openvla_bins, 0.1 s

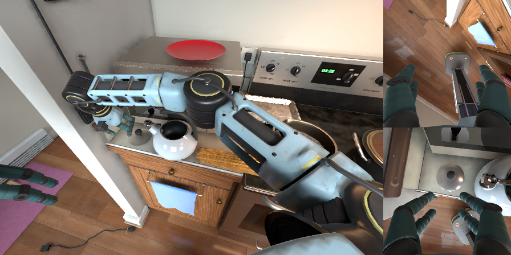R -258 5 582, 3 44 90, 100 5 -6, 45, tips 19 -31 131, 19 30 131, -19 30 131, -19 -31 131. L -321 140 269, 0 72 69, 87 -34 36, 112, tips 19 66 131, 19 -66 131, -19 -66 131, -19 66 131. Camera 540, 0 -72 -70

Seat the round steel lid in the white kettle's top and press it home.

128 133 132 128 128 128 103 128 128 128 128 128 128 128 128 128 128 128 128 128 132 132 128 128 128 255 128 128 128 128 128 128 128 128 128 128 128 128
